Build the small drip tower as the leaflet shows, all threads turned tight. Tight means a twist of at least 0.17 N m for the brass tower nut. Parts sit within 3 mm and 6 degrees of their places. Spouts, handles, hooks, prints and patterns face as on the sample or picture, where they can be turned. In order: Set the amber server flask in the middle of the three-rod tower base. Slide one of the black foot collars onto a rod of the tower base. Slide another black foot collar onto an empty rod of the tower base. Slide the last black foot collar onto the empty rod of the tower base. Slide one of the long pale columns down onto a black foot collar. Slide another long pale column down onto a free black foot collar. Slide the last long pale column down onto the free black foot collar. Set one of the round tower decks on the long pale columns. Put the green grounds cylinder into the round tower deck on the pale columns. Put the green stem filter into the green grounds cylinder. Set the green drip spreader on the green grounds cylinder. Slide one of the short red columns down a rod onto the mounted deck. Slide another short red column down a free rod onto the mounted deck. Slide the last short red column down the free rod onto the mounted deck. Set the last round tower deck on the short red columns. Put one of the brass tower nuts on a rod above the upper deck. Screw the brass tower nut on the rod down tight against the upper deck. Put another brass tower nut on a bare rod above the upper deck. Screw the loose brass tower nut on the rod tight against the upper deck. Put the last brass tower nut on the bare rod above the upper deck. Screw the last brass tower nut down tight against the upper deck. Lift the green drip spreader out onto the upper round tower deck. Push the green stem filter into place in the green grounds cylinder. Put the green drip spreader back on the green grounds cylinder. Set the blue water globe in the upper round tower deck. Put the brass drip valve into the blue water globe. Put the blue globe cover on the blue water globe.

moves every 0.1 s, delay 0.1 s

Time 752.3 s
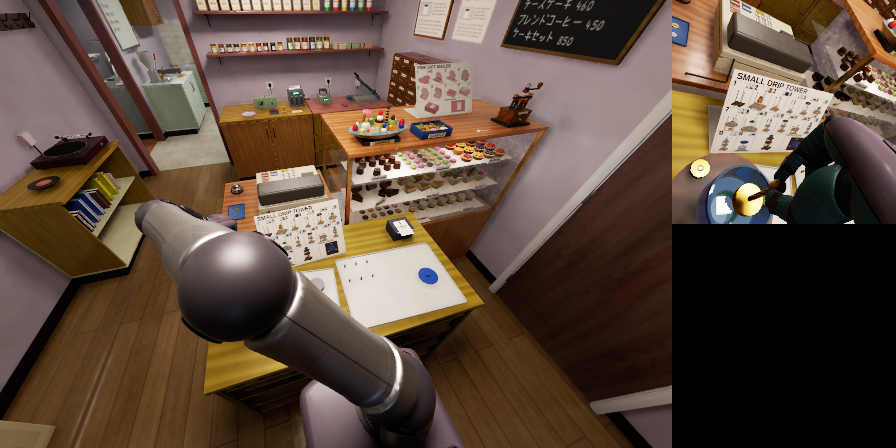C545 R419630359499600501527499596002t516535624i516558625m506545563r490543556l478542551e480549277

R502529499
R502534499
R502537499
R502537499
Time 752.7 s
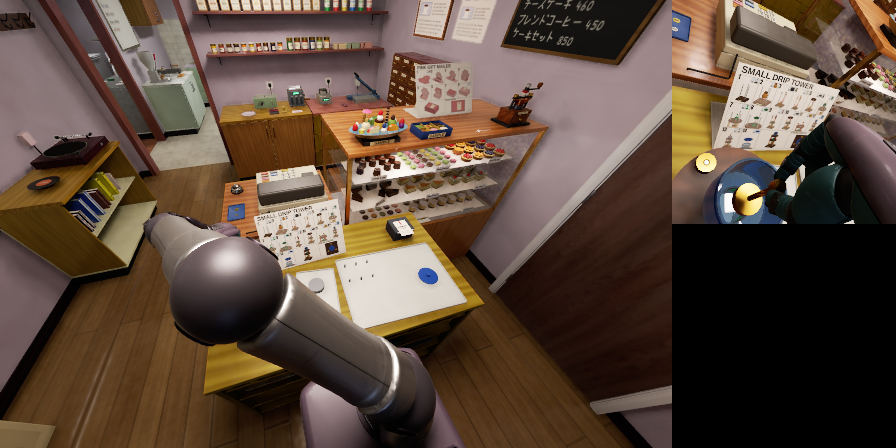C545 R419639359499600502527499596002t516535624i516558625m506545563r490543556l478542551e477552278

R502533499
R502529499
R501520499
R502513499t501512496i502487495
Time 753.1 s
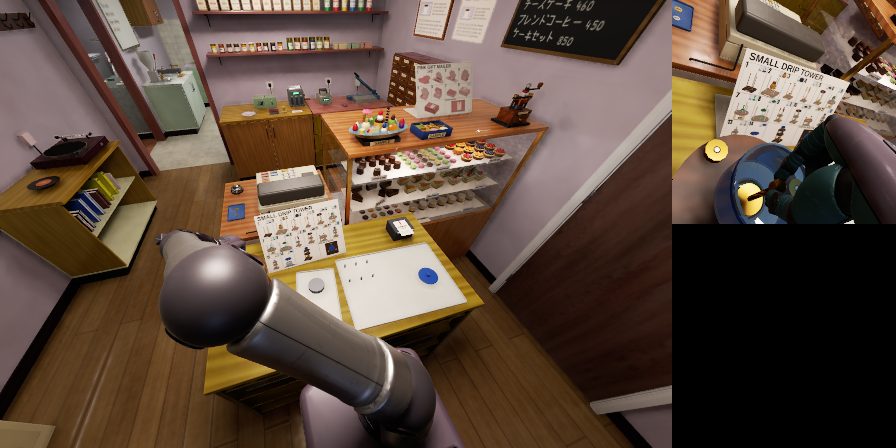C545 R419652359499600502527499596002t516535624i516558625m506545563r490543556l478542551e472557279

R501506499t500504499i500496499
R502502499t500499500i500501500
Rt500497500i499503500
Rt500495500i499505500
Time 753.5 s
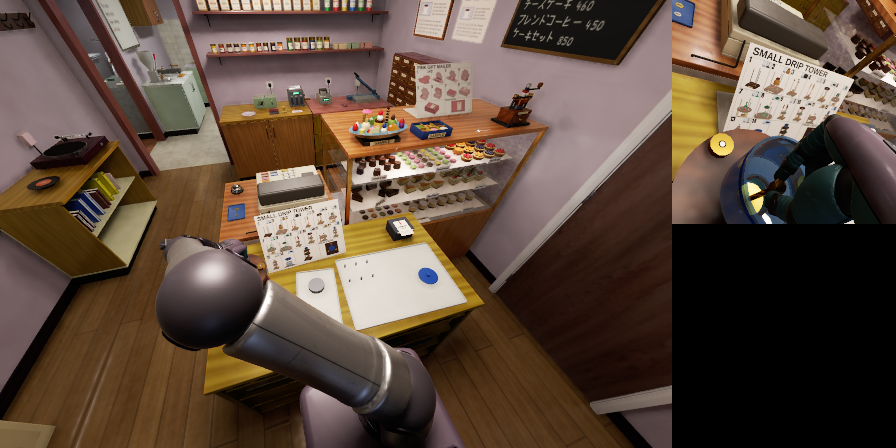C545 R419655359499600502527499596004t516533624i516559626m506545563r490543556l478542551e471557279

hold
Rt500498500m500500502r500499502l500499501
Ri500502500m500499505r500499504l500499504
Rm500499504r500498507l500499503
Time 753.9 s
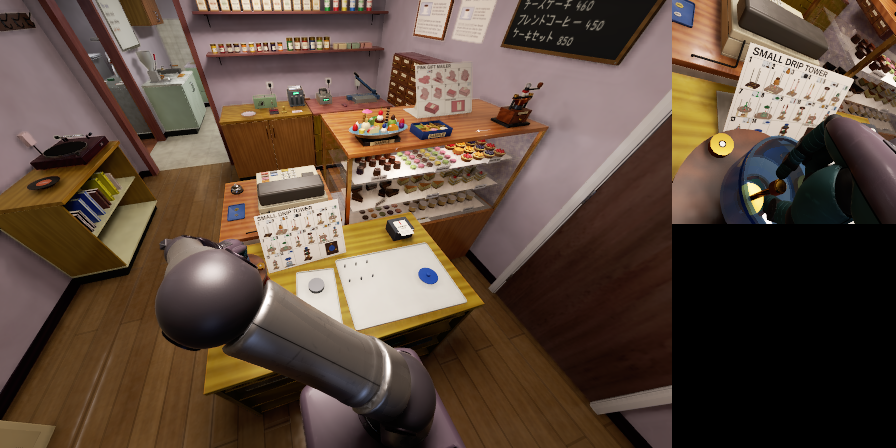C545 R419655359499600502527499596010t516529624i515564626m506545563r490542556l478541551e471557279

R502498499t499500500m500499507l501499505
R502496499m500500505r500500503
R502495499r500500502l500500503
R501494499m500500502r500500502l500500502
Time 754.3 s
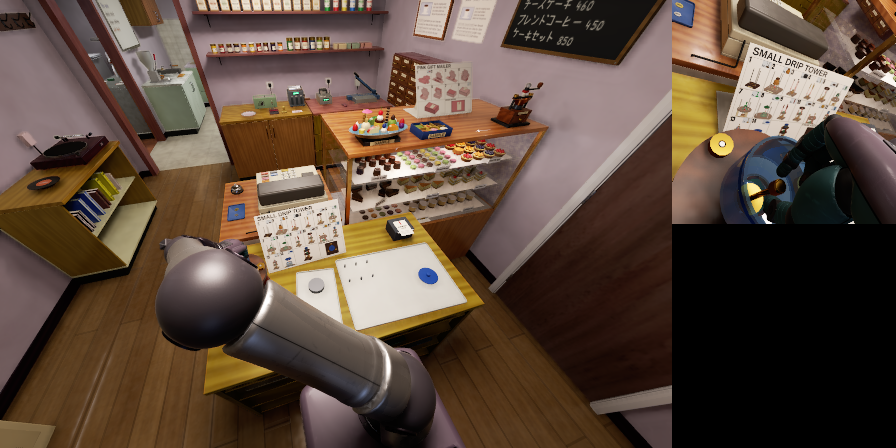C545 R420654359499600502527499596010t515529624i515565626m507543571r490541563l478540557e471557279

R501494499m500500502r500500502
R501494499m500500502r500500502
Rm500500502l501500501
hold
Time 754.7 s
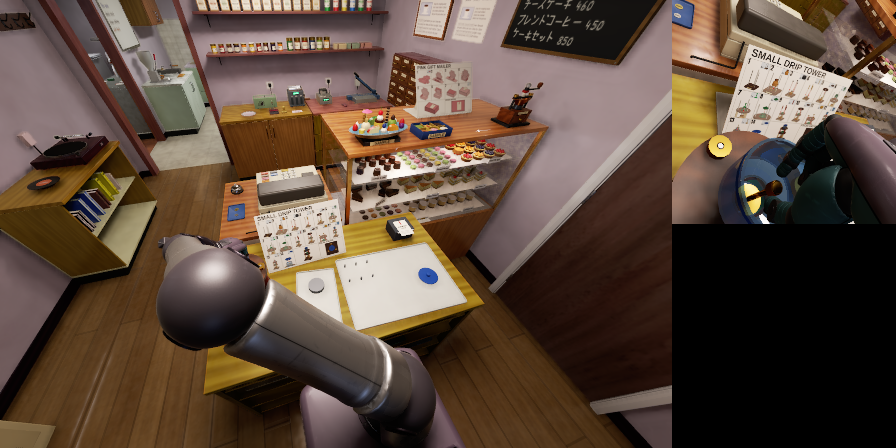C545 R419653359499600502527499596010t515529624i515565626m507543572r490541565l478540558e472557279

hold
Rl500499501
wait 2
R502494500
R503488500t500495500i500504500
R506480501
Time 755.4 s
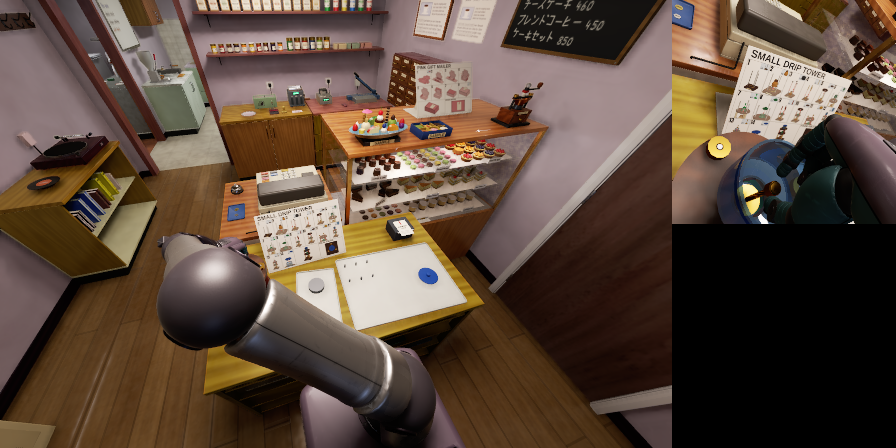C545 R419652359499600502527499596010t515529624i515565626m507543574r490541566l478539560e472556278

R511476502t500496500
R520474506
R529476510500500499500
R541481515
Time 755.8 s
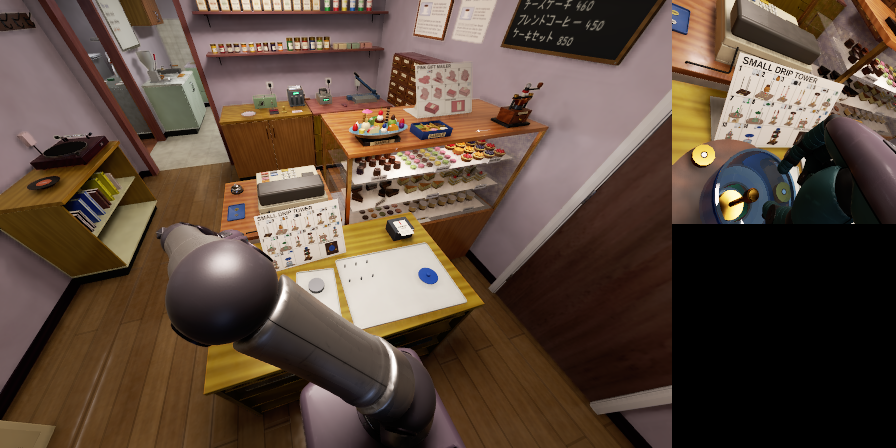C545 R425643361499600502527499596017t515524624i515569626m507543574r490541566l478539560e478551278

R551487519
R559493522500501499500
R563498523
R565503523
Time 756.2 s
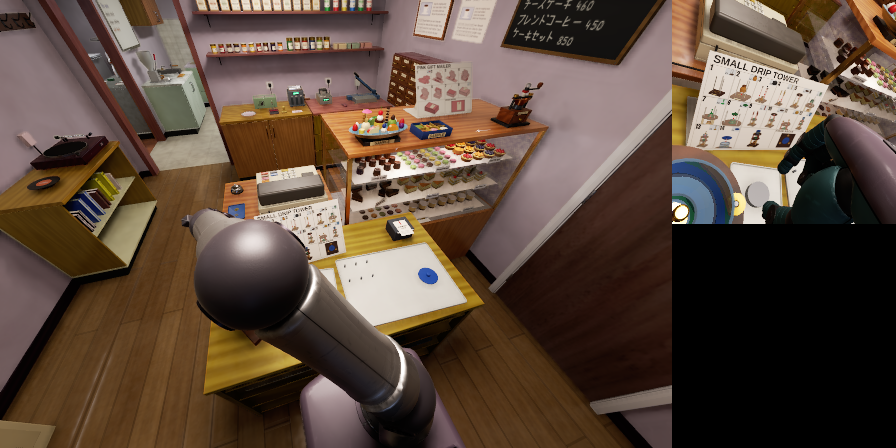C545 R440640367500600502527498596017t515524624i515569626m507543574r490541566l478539560e484547279

R565507523499500499500
R566510523
R566512523
R565513522500500499500
